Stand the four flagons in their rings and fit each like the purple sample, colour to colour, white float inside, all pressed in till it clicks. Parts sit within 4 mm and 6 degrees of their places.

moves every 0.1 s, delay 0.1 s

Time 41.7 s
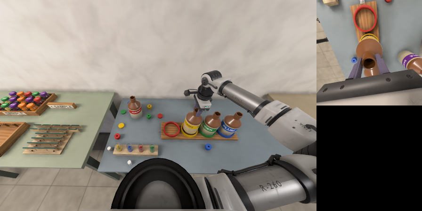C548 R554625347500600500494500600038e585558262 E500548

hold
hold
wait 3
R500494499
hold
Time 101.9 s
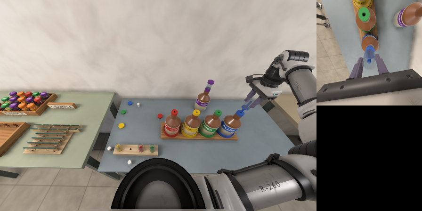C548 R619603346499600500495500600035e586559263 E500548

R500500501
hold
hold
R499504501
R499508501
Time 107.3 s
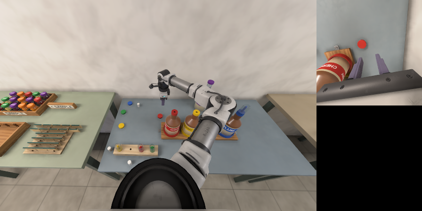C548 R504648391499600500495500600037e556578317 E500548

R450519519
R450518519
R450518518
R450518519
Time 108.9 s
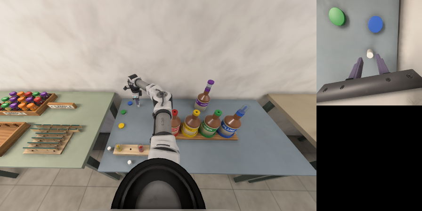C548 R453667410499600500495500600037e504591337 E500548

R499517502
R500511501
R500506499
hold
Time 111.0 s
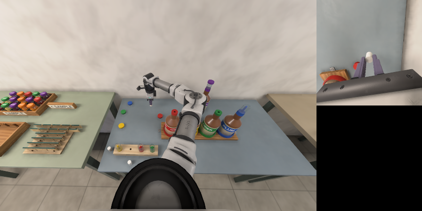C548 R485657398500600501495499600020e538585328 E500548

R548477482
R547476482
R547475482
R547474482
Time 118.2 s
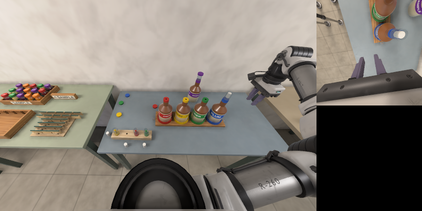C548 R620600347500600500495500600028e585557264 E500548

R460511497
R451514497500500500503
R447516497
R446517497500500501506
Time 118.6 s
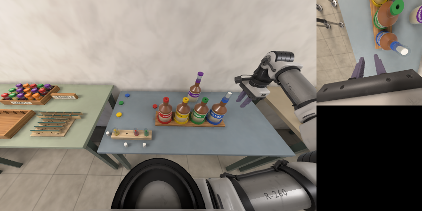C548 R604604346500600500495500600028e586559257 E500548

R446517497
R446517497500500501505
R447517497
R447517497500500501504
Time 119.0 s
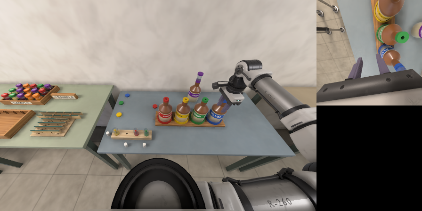C548 R581612344500600501495499600039e587560254 E500548

R446517497
R446517497499500500504
R447516498
R447516498500500500505
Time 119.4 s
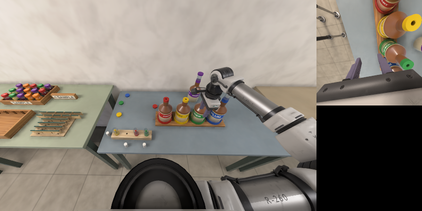C548 R558619343500600500495500600047e587562256 E500548

R447516497
R446516496
R446516497500500501500
R447517497
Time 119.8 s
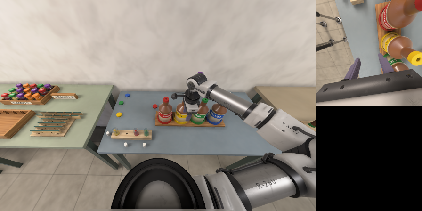C548 R535626341500600500495500600052e586563266 E500548

R447517497
R446516497
R446516497
R446517497
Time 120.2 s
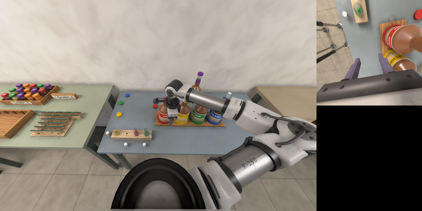C548 R513633340500600500495500600052e581565281 E500548

R447518497e478512543
R447518496e473514544
R447518497
R447518497
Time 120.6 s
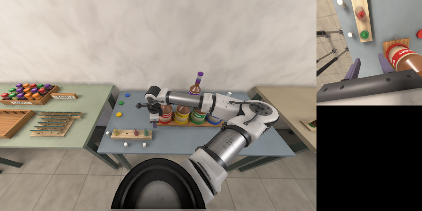C548 R490641338500600500495500600052e571569300 E500548

R448518497
R450518497
R459516497
R470513498
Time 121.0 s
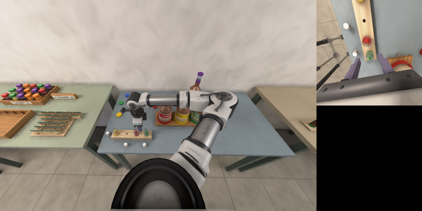C548 R468649337500600500495500600052e555574318 E500548

R485507499
hold
hold
hold
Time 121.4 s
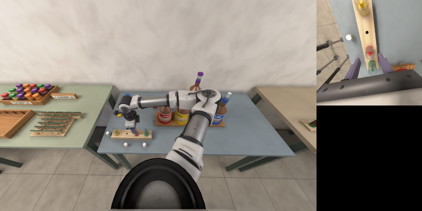C548 R460652336500600500495500600052e548577323 E500548

hold
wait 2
R500500501
hold
hold
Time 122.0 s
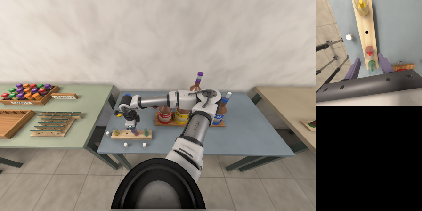C548 R460652336500600500495500600052e548577323 E500548

hold
R501510501
R501520501
R501524501
R500522500
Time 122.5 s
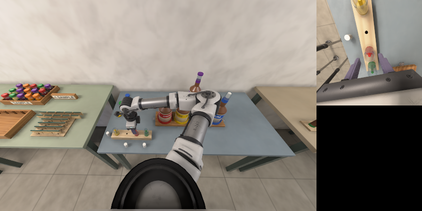C548 R460656337500600500495500600052e548579323 E500548

R500516500
R500510500
R500505500
hold
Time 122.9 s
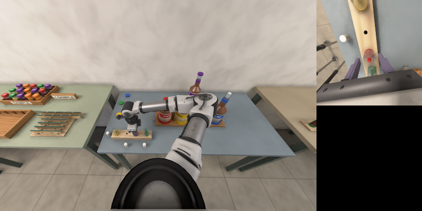C548 R460663337500600500495500600052e547582323 E500548

hold
R500500500500500500474
hold
hold
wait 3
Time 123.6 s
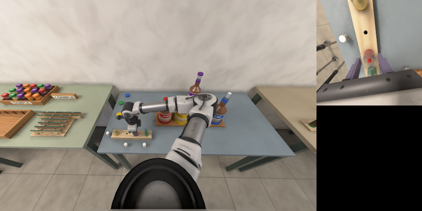C548 R460664337500600500495500600041e547583323 E500548

hold
hold
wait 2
R500488500
R500474500e504490498
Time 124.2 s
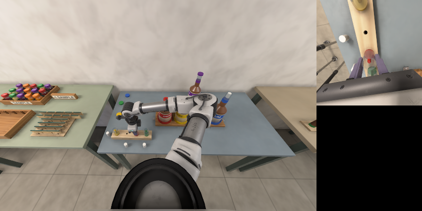C548 R460664337500600500495500600035e547583323 E500548

R501460500
R502452502
R509450507
R516452513
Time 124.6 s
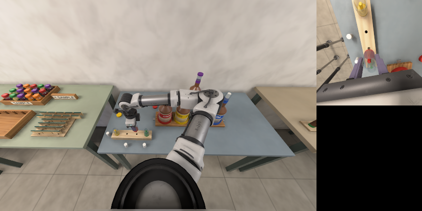C548 R461646337499600500495500600035e549576322 E500548

R523456518
R527460521
R528460521
R527459520
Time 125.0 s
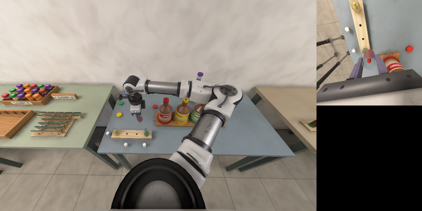C548 R471628345499600500495500600035e556566316 E500548

R527458520e512486485
R528459520
R530462521
R533467524
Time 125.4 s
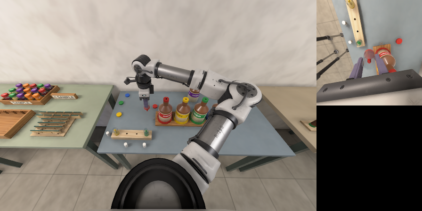C548 R482609354499600500495500600035e561558310 E500548

R537476527
R540485529
R542495530
R541503529
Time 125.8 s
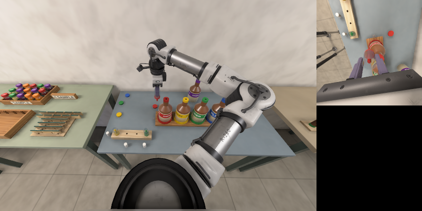C548 R498600365499600500495500600035e565555305 E500548

R533509523
R523511516
R511507508
R503502503
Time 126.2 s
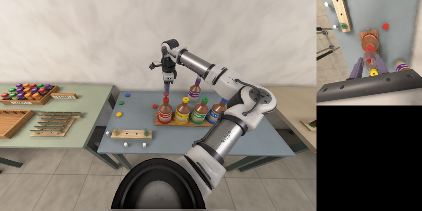C548 R511603374500600500495500600035e567558304 E500548

hold
hold
hold
R500504499
R500508499
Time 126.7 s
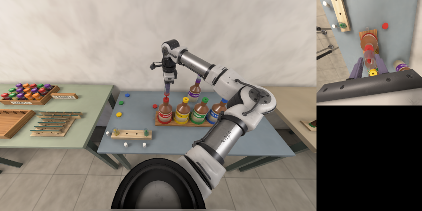C548 R511603375500600500495500600035e567559304 E500548

R500513500
R500515500
R500516500
R500516500
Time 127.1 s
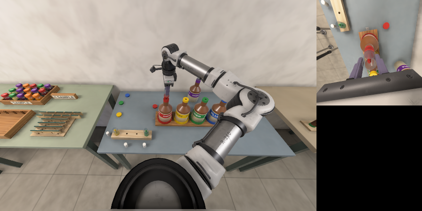C548 R511608374500600500495500600035e567561304 E500548

R500516500
R500516500
R500516500
R500521500
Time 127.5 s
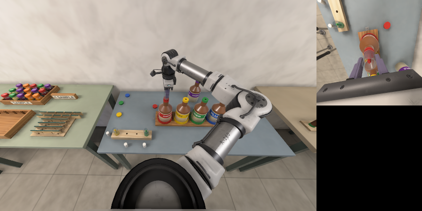C548 R511613375500600501495499600035e568564304 E500548

R500522500
hold
hold
hold
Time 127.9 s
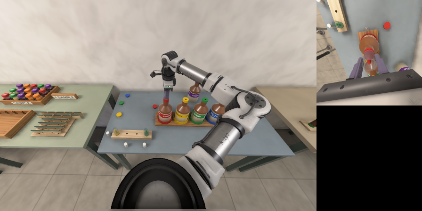C548 R511615375500600501495499600035e568564305 E500548

R500509500
R500502500499500500514
R500500500
hold
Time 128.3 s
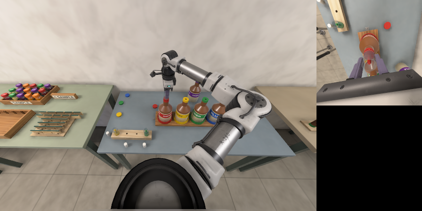C548 R511614374500600500495500600035e568564304 E500548

hold
hold
hold
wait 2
R500487500
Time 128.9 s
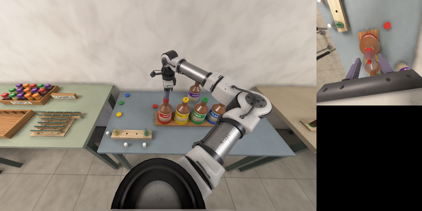C548 R511615374500600500495500600049e568564304 E500548

R499474500
R491468498
R480472494
R465482489
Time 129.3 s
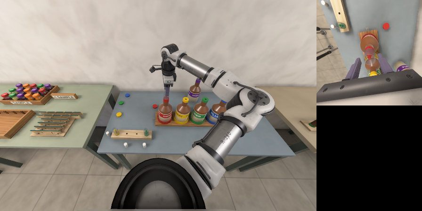C548 R509606374500600500495500600049e567559304 E500548

R454494483
R450508480
R452520479500500500503
R455528480
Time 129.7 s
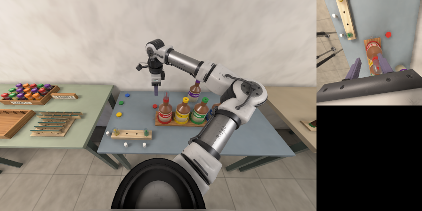C548 R492603367500600501495499600049e561556309 E500548

R456531480
R456533480
R457533480
R457533480
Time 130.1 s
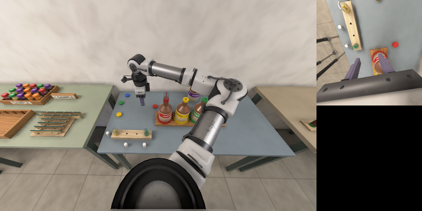C548 R473615359500600501495500600052e554559317 E500548

R457533480e474517521
R457533481
R457533481
R457532481
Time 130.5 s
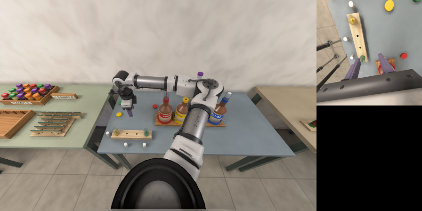C548 R455630350500600500495500600052e542566326 E500548

R456531481
R456531481
R458530482
R466525486
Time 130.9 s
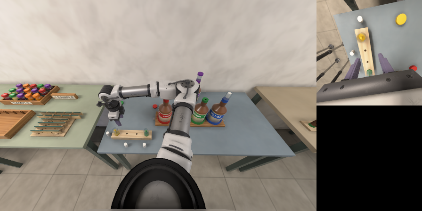C548 R436643342500600500495500600052e526573333 E500548

R475519490
R487511494
hold
hold
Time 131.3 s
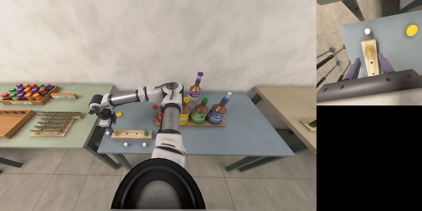C548 R425652337500600500495500600052e515577336 E500548

hold
R500510501
R500520501
R500524501
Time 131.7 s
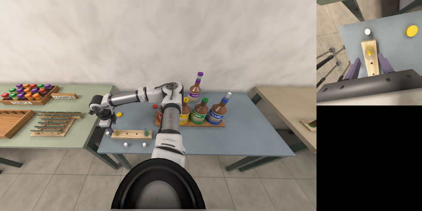C548 R425653337500600501495499600052e515578336 E500548

R500522500
R500516500
R500511500
hold
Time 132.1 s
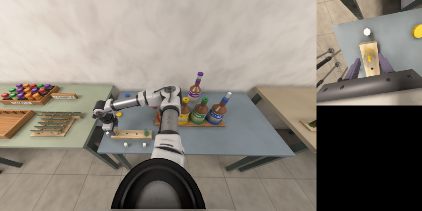C548 R425662337500600500495500600052e514583336 E500548

hold
R500500500
R500500500500500500474
hold
hold
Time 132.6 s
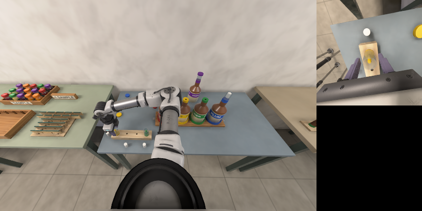C548 R425664337500600500495500600052e513584336 E500548

hold
hold
hold
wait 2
R500487500
